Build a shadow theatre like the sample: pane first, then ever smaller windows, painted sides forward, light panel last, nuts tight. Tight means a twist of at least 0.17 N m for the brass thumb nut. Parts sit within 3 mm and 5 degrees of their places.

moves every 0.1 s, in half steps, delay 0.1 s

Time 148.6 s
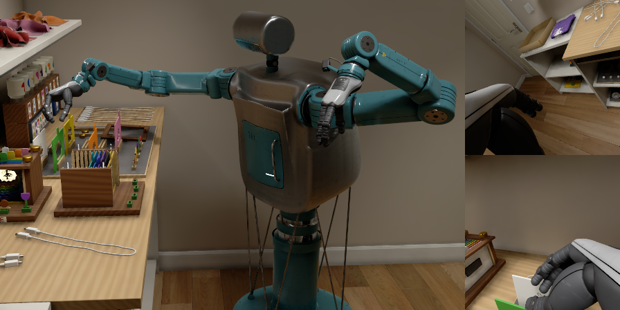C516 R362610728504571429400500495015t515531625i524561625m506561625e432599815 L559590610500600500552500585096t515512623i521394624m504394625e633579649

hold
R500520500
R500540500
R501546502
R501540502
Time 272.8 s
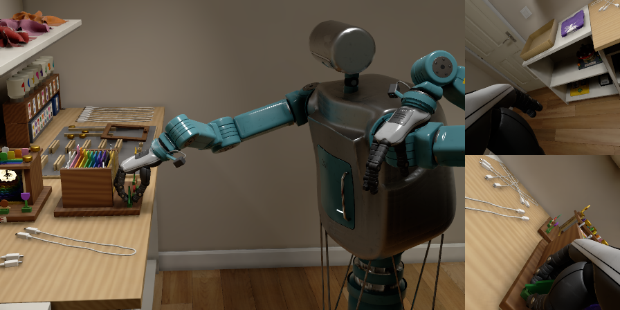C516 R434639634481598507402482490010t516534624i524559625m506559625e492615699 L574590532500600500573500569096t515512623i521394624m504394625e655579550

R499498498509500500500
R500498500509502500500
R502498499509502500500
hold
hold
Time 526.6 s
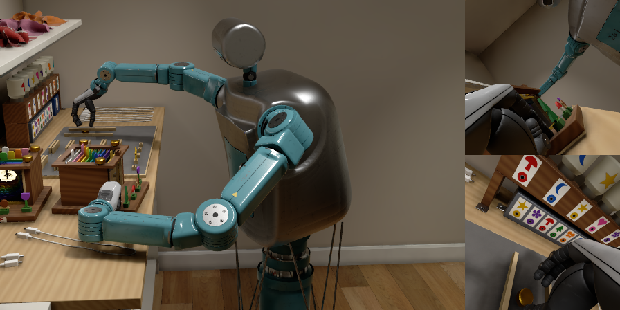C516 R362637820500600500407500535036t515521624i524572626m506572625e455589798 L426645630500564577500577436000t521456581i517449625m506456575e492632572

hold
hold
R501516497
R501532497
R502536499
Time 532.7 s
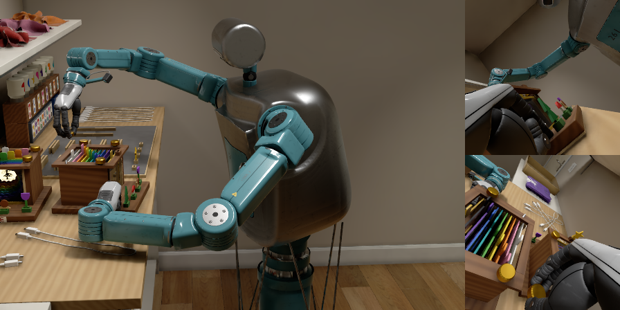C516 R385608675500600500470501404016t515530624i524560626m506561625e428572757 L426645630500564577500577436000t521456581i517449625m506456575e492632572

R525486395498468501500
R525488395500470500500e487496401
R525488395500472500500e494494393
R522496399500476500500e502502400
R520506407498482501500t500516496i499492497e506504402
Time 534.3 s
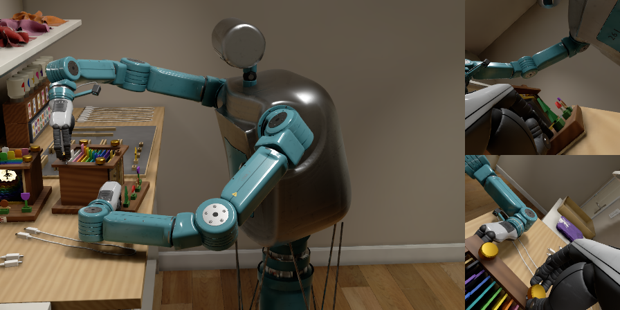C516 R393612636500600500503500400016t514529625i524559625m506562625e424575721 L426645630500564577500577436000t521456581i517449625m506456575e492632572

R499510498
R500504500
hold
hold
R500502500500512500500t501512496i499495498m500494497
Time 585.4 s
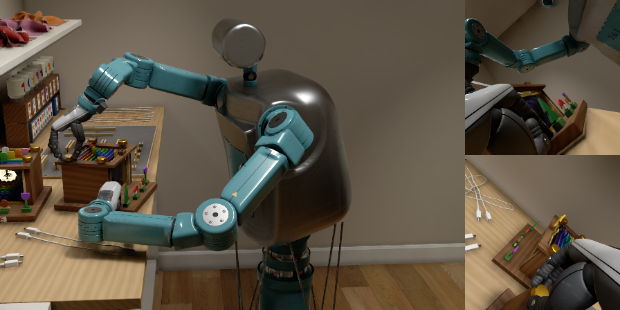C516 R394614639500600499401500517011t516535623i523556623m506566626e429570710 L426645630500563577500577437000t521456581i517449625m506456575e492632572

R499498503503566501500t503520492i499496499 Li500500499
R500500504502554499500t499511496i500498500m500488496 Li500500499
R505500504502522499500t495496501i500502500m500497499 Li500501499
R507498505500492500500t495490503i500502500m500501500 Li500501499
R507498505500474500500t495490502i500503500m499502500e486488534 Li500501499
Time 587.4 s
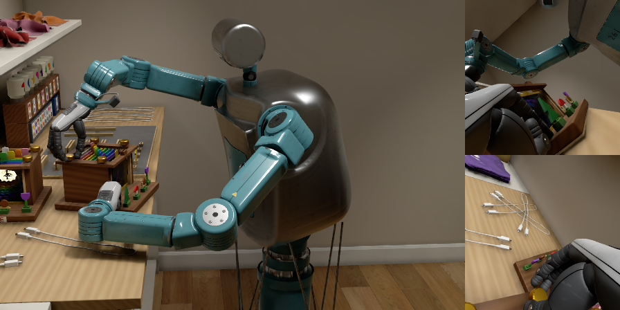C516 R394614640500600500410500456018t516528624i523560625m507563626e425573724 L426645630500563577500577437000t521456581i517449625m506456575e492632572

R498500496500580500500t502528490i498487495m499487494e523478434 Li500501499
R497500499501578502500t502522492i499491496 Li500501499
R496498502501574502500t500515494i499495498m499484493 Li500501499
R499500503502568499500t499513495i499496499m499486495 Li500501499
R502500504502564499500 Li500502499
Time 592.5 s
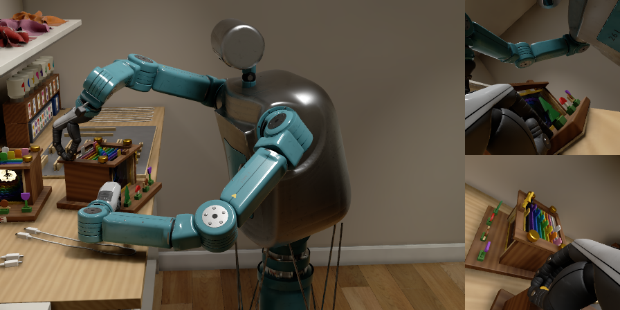C516 R394614641499600500409500542006t521540621i523556623m507567626e432570703 L426645630500563577500577437000t521456581i517448626m506456575e492633572

R504498507502466499500t495492502i500504501m500502500 Li500501499
R501498506501462497500t497495500i500504500m500502499 Li500501499
R501498506499462498500t498496500i500503500m500502499
R502498504500474500500i500502500m500501500 Li500502499
R500498500500490500500t498498500i500501500m500499500
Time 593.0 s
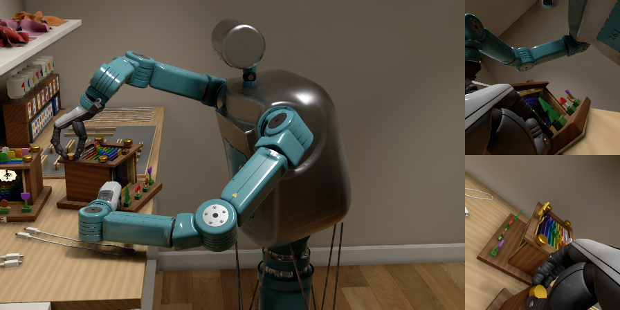C516 R395613643500600500401500515021t516530623i524562624m507570625e429569712 L426645631500564577500577436000t521456581i517449625m506456575e492633572

Rt499499500m500498500
Rt500501500
R500502500t501500500 L499502498
R500502504 L497490499
R499500512500494500500t500501500i500499500m500499500 L487478502
R498500510500464500500t500501500 L461478507497494499500
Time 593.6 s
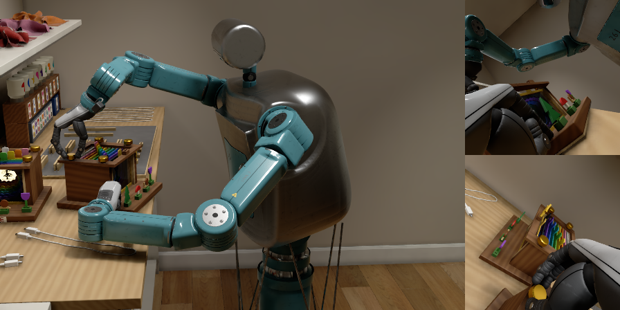C516 R395613643500600500401500514021t516530623i524563624m507568625e428569714 L425643630500564577500577436000t521456581i517453624m506456575e491632572

R498500505499434498500i499498500 L433488514496488500500i500499500
R500500504499418498500i499497500e480512575 L420494519496484500500i500499500
R499500503500412500500 L418496520496484500500
R500500500500412500500t499502499i500496499 L417498518496484500500i500499500
R500502500500418500500i500495498 L417500518496484500500
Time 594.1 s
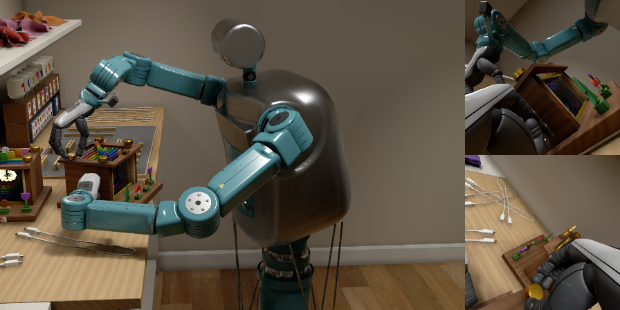C516 R395613644500600500416500445022t516529623i524564625m507568625e424573730 L404641635491566574509575434000t521456580i518454624m506456575e477625583

R498502501498448501500t499503499 L430502516496486500500i500499500
R498500501498480501500i499495498 L446504514497490499500
L471512510498494501500i500499500
L490518507
Rt499504499 L498520501
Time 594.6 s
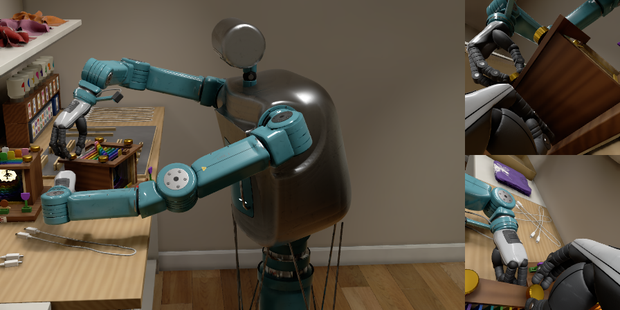C516 R395613644500600500431500427021t515529623i524562624m507568625e423576734 L393643639485568572514573434000t521456580i518455624m506456575e468619595

L500514500i500499500
L500514500
Rt500505499 L500518500
Li499499500
Ri499495499 Li499499500
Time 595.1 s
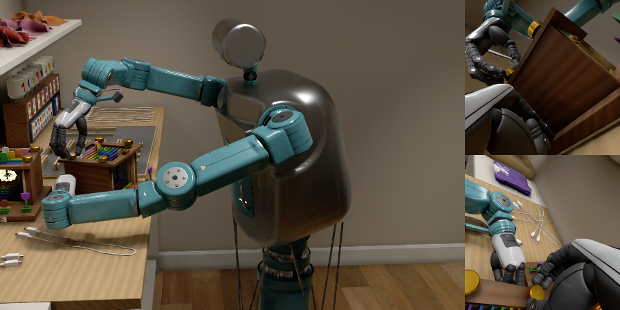C516 R395613644500600500431499427020t515530623i524562624m507568625e423576734 L393644639485567572513574434000t521456580i518453624m506456575e468618596

hold
Li499499500
Rt501505499
hold
Rt501506499
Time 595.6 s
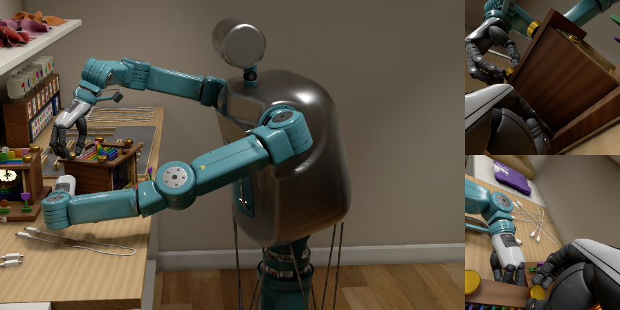C516 R395613644500600500431499427020t515530623i523561624m507568625e423576734 L392644639485567572513574434000t521456580i517451625m506456575e468618596

R499500503
R497500504502502499500t501500501i500502501m500499500
Rt501497501i500504501m500496500
R498502501500502500500
R500504500500512500500m500498500e503490501
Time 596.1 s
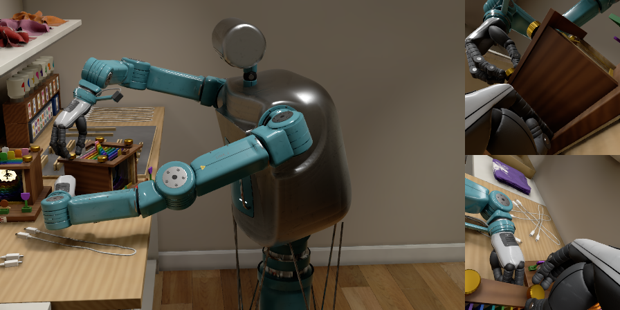C516 R395613645500600500430500428022t515528624i523565625m507566625e423576734 L392644639485567572513574434000t521456580i517451625m506456575e467618596

R500506500500526500500t500509498i500497499m499497498
R501504497500546500500t502521494i499491498m499492497
R501504497499566498500t503530488i498486495m499487494 Li500501499
R498500496500578500500t503523491i498489497m500488495
R496500497500580500500t502517494i499493498m500489496e518474435
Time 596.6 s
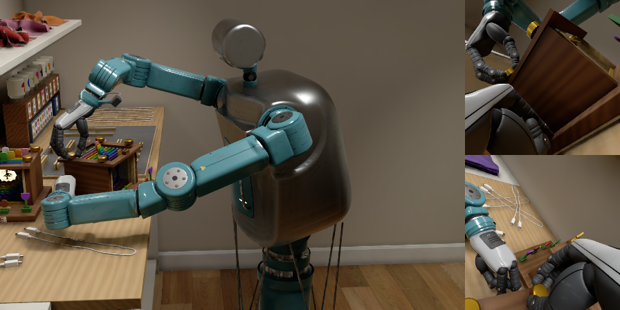C516 R395614644500600500405500467014t514534623i523560624m507566625e425572726 L392644639485567572513574434000t521456581i517450625m506456575e468619596

R496500500500576500500t504520493i499493498m499486495 Li500502499
R496500502500570500500t502521491i499494497m498484493
R496500505502566499500t501522490i499493497m498481491 Li500503498
R498502505502562499500t499515493i499497499m499483493 Li501504498
R502502508502538499500t497502499i500500501m500493498 Li501505498
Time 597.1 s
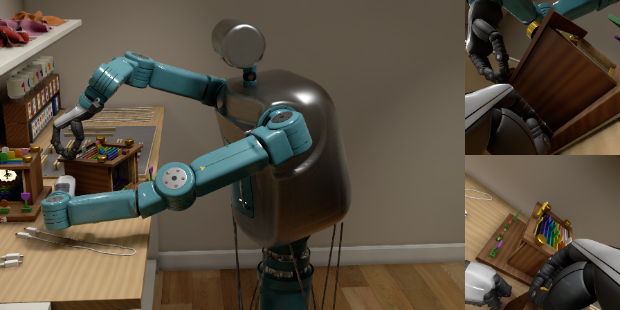C516 R394613643500600499404500530002t520544620i522555622m507566625e429570709 L392645639485567572513574434000t521456581i517449625m506456575e468619596

R504502507502504499500t498495502i500501501m500501501
R504502507502480499500t498494502i500502500m500502500
R504500507502468499500t498494502i500503500m500502500e490492537
R502500508499462498500t497495501i500503500m500502499e486492543
R499498507499462498500t497496500i500503500m500503499
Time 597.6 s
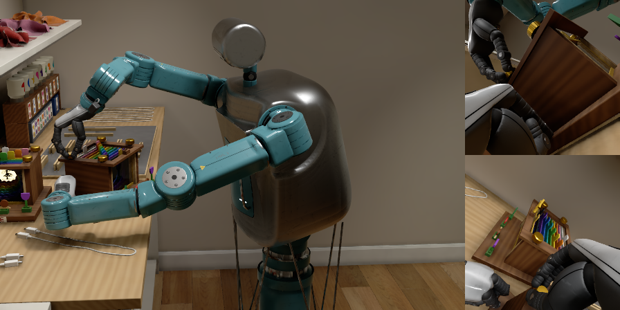C516 R395613645499600500401500516013t520536622i523559623m507570626e428569714 L392645639485567572513574434000t521456581i517449625m506456575e467618597

R498500505500474500500t498497500m500502500
R499500503500488500500t498498500i500501500m500500501
Rm500497501
Rt498500500m500497500
hold
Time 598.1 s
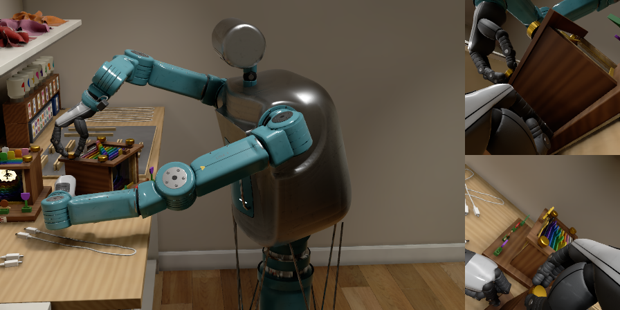C516 R395613645499600500400499504018t518532623i523562623m507569626e427569717 L392645639485567572513574434000t521456581i517449625m506456575e468619596

R498502505m500500499 L502498495
R497502513t499501499 L503480492
R497502513502498499500t499502499 L510454475499498498500
R500500509502496499500i499498499 L517432455499496498500i500500499e531492433
R500500504500492500500t499504499 L532426439498492496500
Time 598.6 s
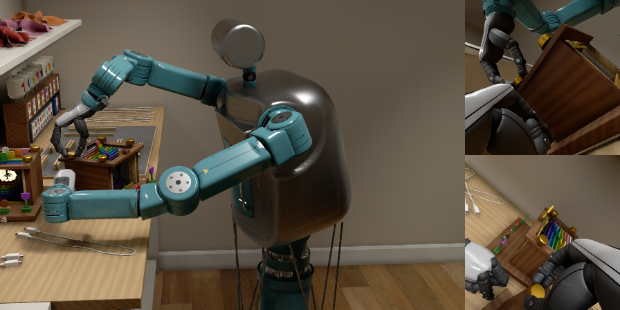C516 R394613646500600500400500502020t518532622i523563624m507569625e427569719 L394636634484568571515573433000t521456580i518455623m506456575e472619587

R499500503500488500500 L547432433495488496500i499497501
R499500503500476500500t499504499i499496498 L561446430494482492500
R499500503500460500500t496495501i500504501m499499500 L572454429493478490500i500498501e599496404
R499500503500446500500t496494502i501504502 L578462433493474490500e609486410
R499500503500440500500t497497501i501505502 L582466436491474491500i500498501e611478423
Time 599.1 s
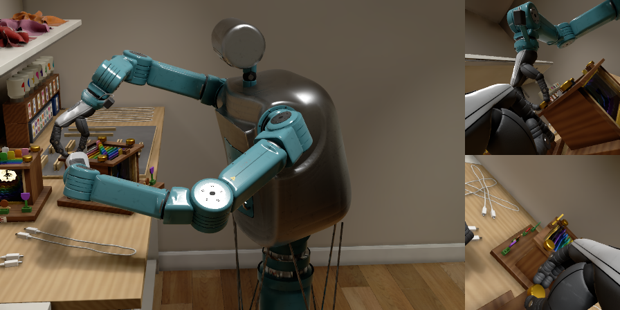C516 R394613647500600500403500475024t515528623i523566624m507569625e425570727 L410622614477574563533567433000t521456581i518453624m506456575e494617561

R500502500500456500500t500504500i501501501m500498500 L582468436490474489500e610470434
R500502500t500499500m500499500 L581468434492474488500e609462446
R502500499499496498500 L580468432492474488500e609456458
R500498500t500496501 L580468432490474489500e607450468
R498500501500500500500i500501500 L579468435490474489500
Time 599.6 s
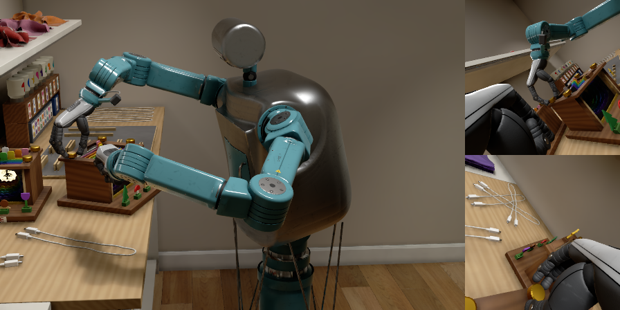C516 R394613647500600500410500456026t515526624i524567625m506567625e424572731 L433613594469583547557555439000t521456581i518453624m506456575e524607547

Rt500499500 L578468433490474489500
L578468433490472489500
L578468433490472489500
L578468433490474489500
L578468433489474488500
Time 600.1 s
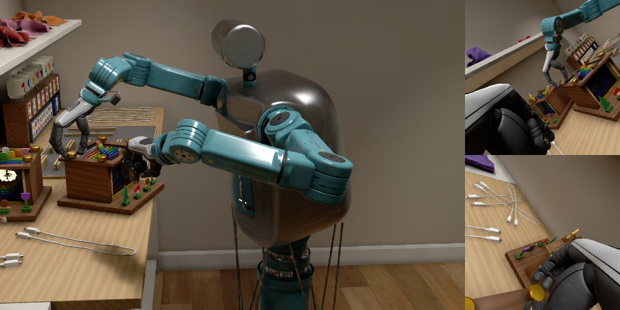C516 R394613647500600500410500456027t515526624i524568625m506567625e424572731 L453604574467590530576544452000t521456581i518453624m506456575e552592547

L578468433491474487500
L578468433490472489500
L578468433490472489500
L578468433490474489500
L573470436490474489500
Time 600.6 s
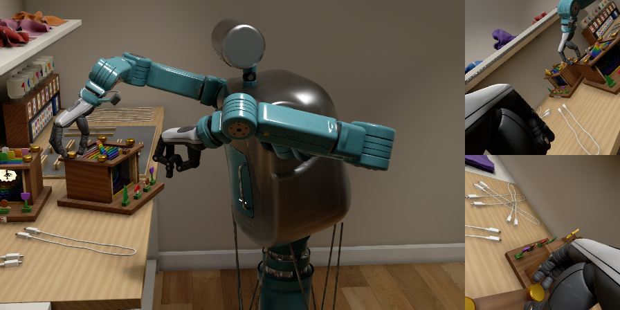C516 R394613647500600500410500456027t515526624i524568625m506567625e424572731 L472596557470594516589533468000t521456581i518453624m506456575e572579557

L568474440492476488500
L552478453493480490500
L535486468495486494500
L517494485
L506498495
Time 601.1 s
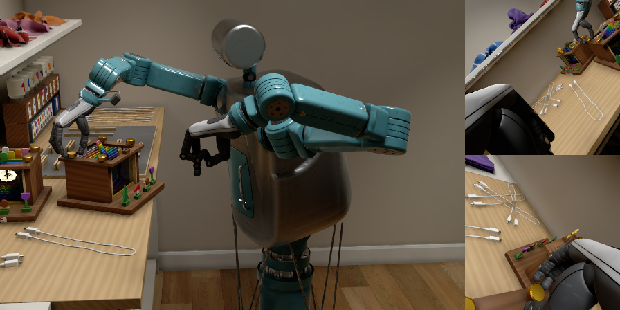C516 R394613647500600500410500456027t515526624i524568625m506567625e424572731 L484592546475597506595526481000t521456581i518453624m506456575e580575563

hold
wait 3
R499500503
R498500505t500502500i500497500m500498500
R497502504500504500500t500504500i500495500m500496500
R498502501500506500500t500504500i500495500m500496500
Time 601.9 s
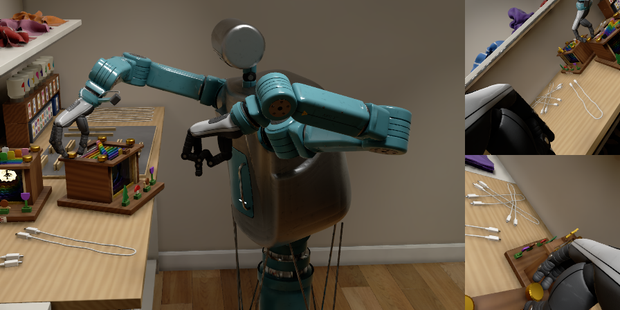C516 R394613648500600500409500458022t515528624i524565626m506565625e424572732 L484592546475597506595526480000t521456581i518453624m506456575e580575563

R500504500500514500500t500504500i500495500m500496500
R502504499500526500500t500499500i500501500m500496500
R502502499500550500500t501505499i499496499m500498499e510482463
R502502499502570499500t502517495i498490497m499493497
R502500499500578500500t503528490i498485495m499488494
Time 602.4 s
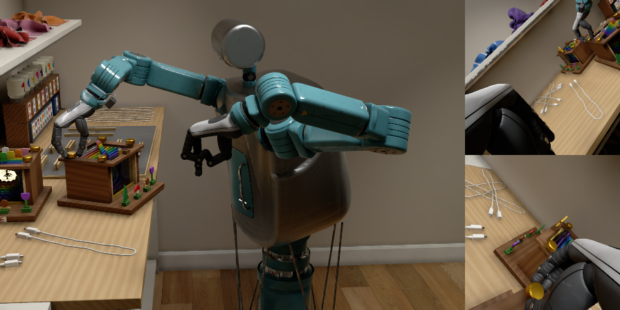C516 R394614648500600500400500491017t514531624i524563625m506562625e426570723 L484592546475597506595526480000t521456581i518453624m506456575e580575563

R501500497500578500500t504529488i497484494m499486493
R499498498500574500500t506526490i497485495m500487494
R501498497500570500500t509526489m500486494e529492429
R499498498501566502500t511526490
R501496497501556502500t511519494i498490497m499490496
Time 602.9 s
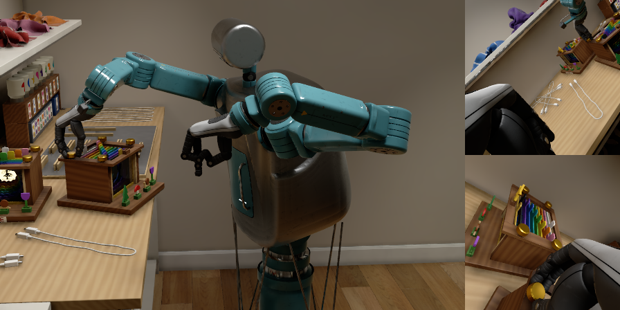C516 R394614647500600500416500554013t506534622i524561625m507561625e431569705 L484592546475597506595526480000t521456581i518453624m506456575e580575563

R502498499t505506499i499497499m499496498
R503498501500498500500t502499500i500501500m499500499
R501496502500476500500t503498500i499502499m500501499
R501496502500466500500t503497500i499501499m500501499e488486533
R502496499500464500500t502497501i499502500m500502500 Le498506496
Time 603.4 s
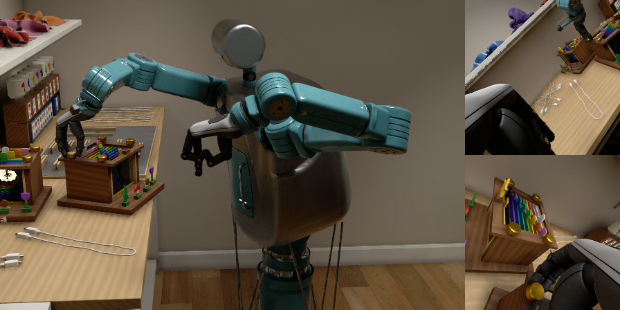C516 R394613648500600500415500553018t507531623i524564625m506563624e431568706 L484592546475597506595526480000t521456581i518453624m506456575e580575563

R502496499502466499500t501496500i500503500m500503500
R500498500502478499500i500503500m500503500
Rt500498500m500503500
R500500500499498498500t503498501i500501500m500501500
Rt505499501
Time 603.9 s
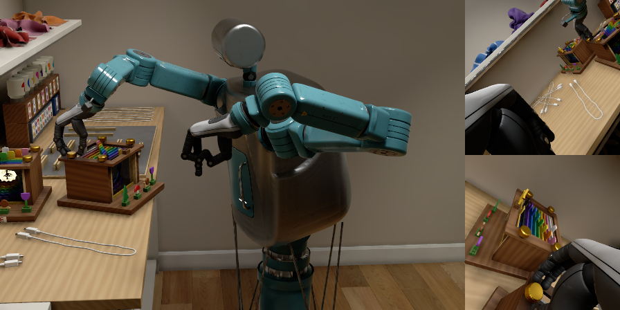C516 R394613648500600500407500538026t508527623i524568625m506567624e430567710 L484592546475597506595526480000t521456581i518453624m506456575e580576562

Rt506499501m500501501
R500498500t504497501i500502500m500503501
R500484500t503497501
R501468502
R503456514498492501500
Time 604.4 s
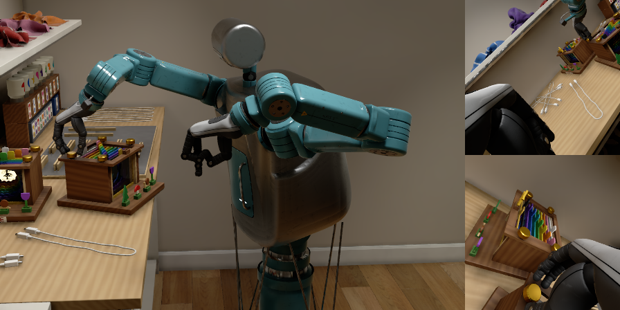C516 R394609648501600500407500538031t514524625i524570625m506570625e430566710 L484592546475597506595526480000t521456581i518453624m506456575e580576562

R508456529498482501500
R511466548500474500500
R515480560500468500500e488480591
R518490565500464500500e489488598
R518496565502462499500
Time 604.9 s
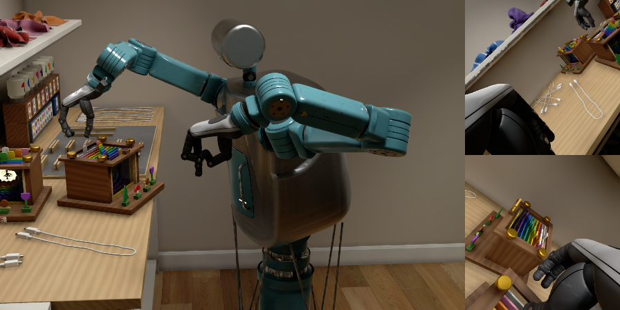C516 R398602660500600500401500514032t515523625i524570625m506570625e428561730 L484592546475597506595526480000t521456581i518453624m506456575e579576562

R517498563502464499500
R517500563499464498500
R515502564499464498500
R516504566502464499500
R516510562502466499500
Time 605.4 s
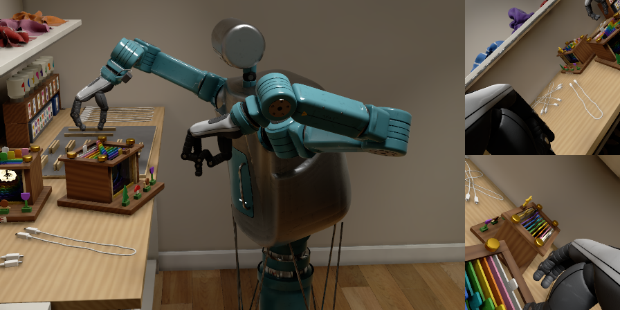C516 R403602678500600500402500479032t515523625i524570625m506570625e429566755 L484592546475597506594526480000t521456581i518453624m506456575e580576562

R515516555500468500500
R511532544499476498500
R508542529501484497500
R505544513502490499500e506518524
R502534504
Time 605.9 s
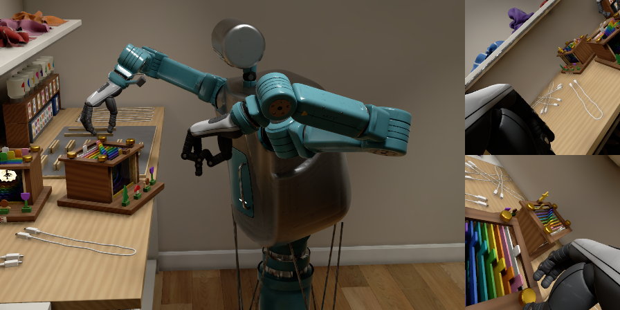C516 R406610687500600500408500460032t515523625i524570625m506570625e433573770 L484592546475597506595526480000t521456581i518453624m506456575e580576562

R500520500
hold
hold
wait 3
R501500502t501502500i499501500
R501500502500502500500t501508499i499498500m500497499
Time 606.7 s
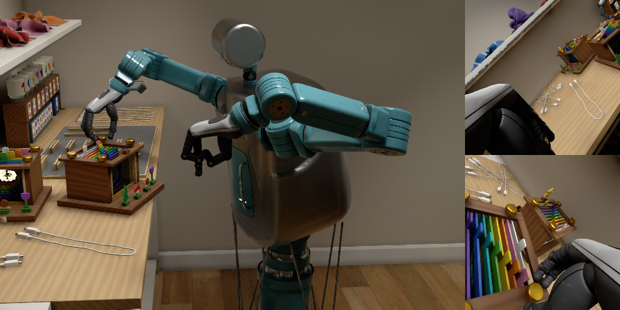C516 R406613687500600500408500460031t515524625i524570625m506570625e433574770 L484592546475597506595526480000t521456581i518453624m506456575e580575562

R501500502500504500500t500504500i500499500m500498500
R500500500500506500500t500505500i500493500m500493500
R500502500500514500500t500504500i500490500m500491500
R500504500500526500500i500496500m500495500
R502504499500548500500t500499500i500501500m500496500
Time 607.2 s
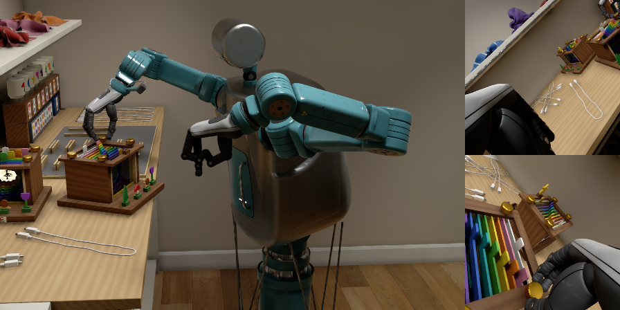C516 R406613688500600500404500471019t515529625i524564626m506562625e432573768 L484592546475597506595526480000t521456581i518453624m506456575e580575562

R502502499500568500500t502512496i499494498m500496498
R501500497500578500500t503523492i498488496m499491496e485468427
R501500497500580500500t504530488i497484495m499488494e495452424
R501498497500576500500m499488494e509434430
R498496496500570500500t508528489m500487494e518430435
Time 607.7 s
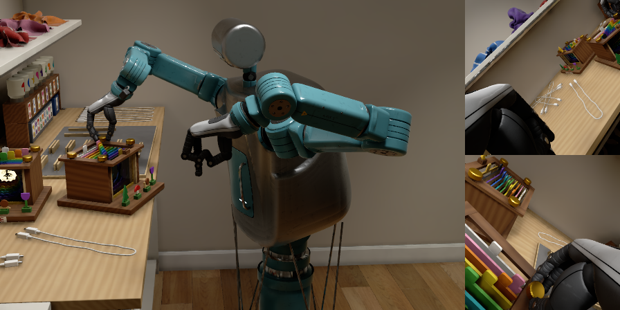C516 R406614687501600500407501537013t510534623i524563625m505560624e429563751 L484592546475597506595526480000t521456581i518453624m506456575e579576562

R498496496501564502500t511526490m500489495e523434436
R499496498501558502500t510519494i498490497m500492497e524444442
R499496498500530500500t504506498i499497499m500497499
R500496500500498500500t502499500i500501500m499500500
R500496500500476500500t502498500i500501500m499501499e506494520
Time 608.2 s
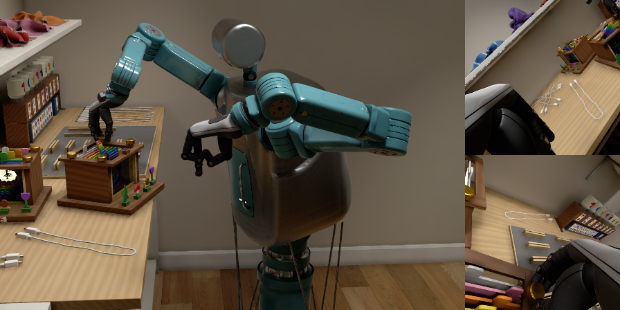C516 R406614687500600500425500566014t506533623i524563625m506561625e433552741 L484592546475597506595526480000t521456581i518453624m506456575e580576562

R500496500500466500500t502498500i500502500m500502500
R500496500500462500500t502498500i500502500m500503500
R500496500499464498500t501497500i500504500m500504500
R500498500499478498500t501497500i500503500
R500500500500492500500t501497500i500501500
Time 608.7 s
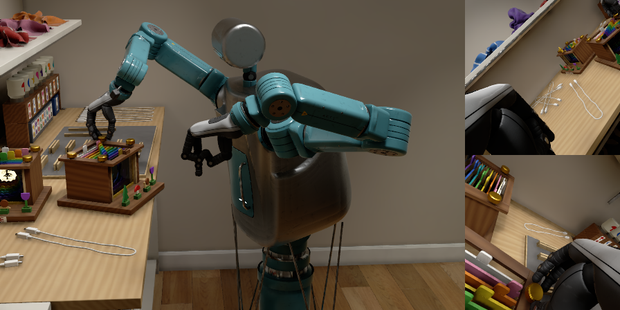C516 R406613687500600500409500542023t508528623i524568625m505565625e434553749 L484592546475597506595526480000t521456581i518453624m506456575e580576562

Rt504498501m501502500
Rt505498501
R501498502t505499501m501502501
R501484502i500501500
R497468504t502502500i500497500m500498500
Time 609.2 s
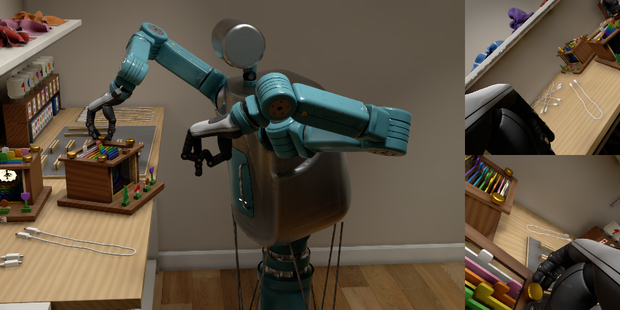C516 R406612687500600500409500542027t514526624i524568625m506568625e435552749 L484592546475597506595526480000t521456581i518453624m506456575e580576562

R483460515500496500500t501505500i500495500m500495500
R466464531503492501500m500495500
R445484551505484502500t501500500i499500500m501500500e509510552
R432504564505480502500t501506499i499497499m500498499e507524566
R426518570505476502500t500501500i500499500m500499500e506534569
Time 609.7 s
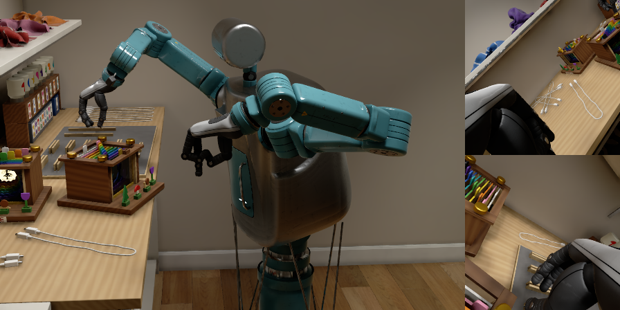C516 R394606700499600503405498530017t516531624i523563625m507564625e437554760 L484592546475597506595526480000t521456581i518453624m506456575e580576562

R426524570505474502500t500503500i500498500m500498500
R426524570506474504500t500508498i500496499m500495499
R426524570506474504500t500499500i500500501m500499500
R426526570506472504500i500501501
R425526568506472504500i500502501m500502501e511532539
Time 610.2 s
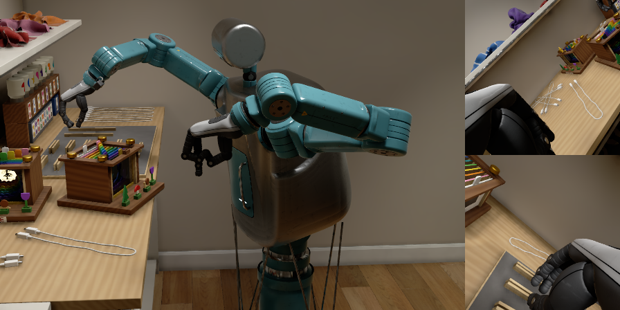C516 R376612717496600508400496508013t515533623i524562626m507561625e439566776 L484592546474597506595526480000t521456581i518453624m506456575e580576562

R427526569506472504500t500498501
R427524569506472504500
R427526569506472504500
R426526570506474504500
R426524570506476504500
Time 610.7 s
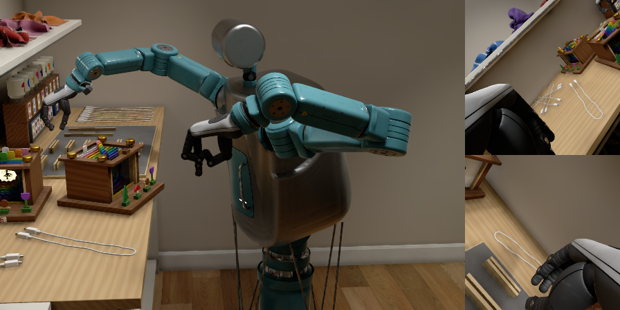C516 R356619736492599512402494482016t515531624i524562626m507562625e441574782 L484592546475597506595526480000t521456581i518453624m506456575e580576562

R427524569506478504500e489516492
R432524564506482504500
R439520556504486503500
R454516542
R472510528501496502500
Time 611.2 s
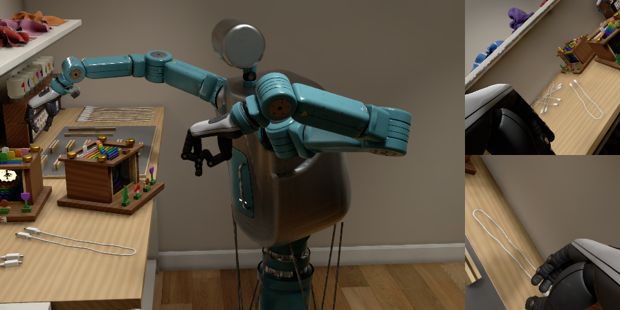C516 R340625753489598514405494468016t515531624i524562626m507562625e436579778 L484592546475597506595526480000t521456581i518453624m506456575e580576562

R486504512
hold
hold
hold
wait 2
B499502499
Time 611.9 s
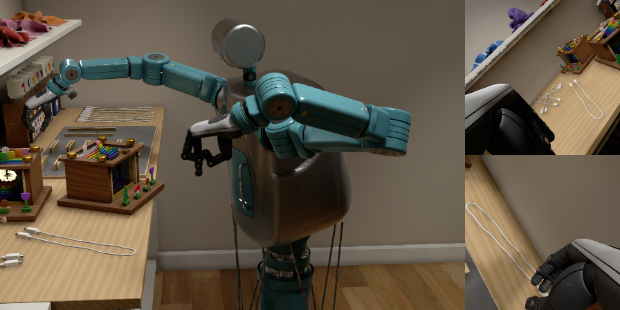C516 R338625754488598514406493467016t515531624i524562626m507562625e435579777 L484592546475597506595526480000t521456581i518453624m506456575e580576562

B495508496
B490517492
R504496498 B485527488
B481535484
B478543480
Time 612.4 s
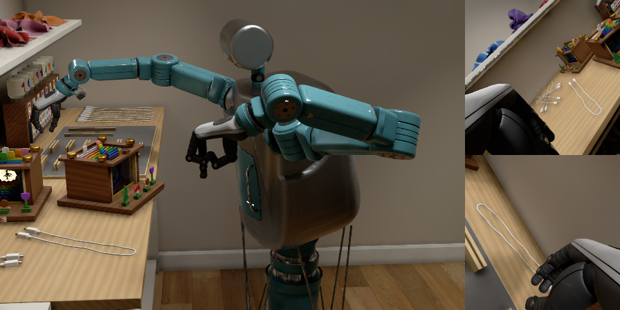C516 R352625753489598514404493471016t515531624i524562626m507562625e448579772 L489592538475597507594526476000t521456580i518453624m506456575e584576552

B475549477
B472553475
B470556474
B469558473
B469559473
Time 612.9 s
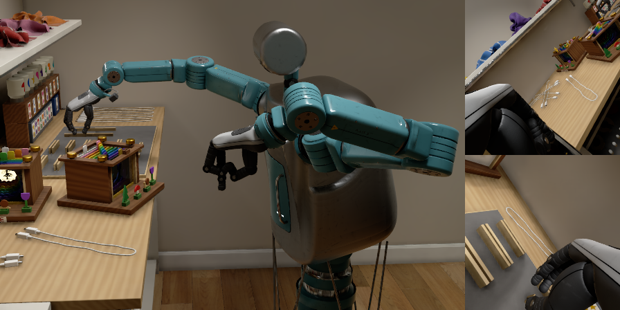C516 R384625746490598515402493481016t515531624i524562626m507562625e480579757 L499592519476597509591526467000t521456581i518453624m506456575e595576525

B470557474
R500500500 B472554475
B474550477
B477545479
B480538482
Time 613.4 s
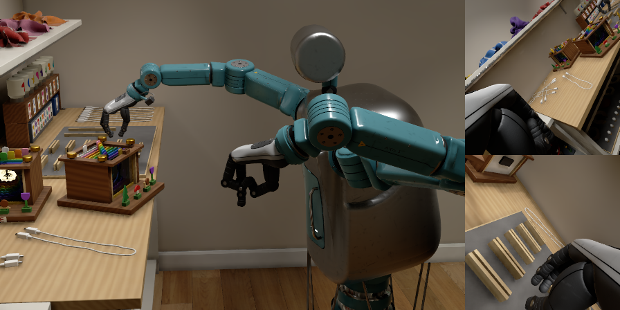C516 R411625738491598516401493489016t515531624i524562626m507562625e510579739 L506592502477597512588526460000t521456581i518453624m506456575e603576497

B484530486
B488522490
B493513494
hold
hold
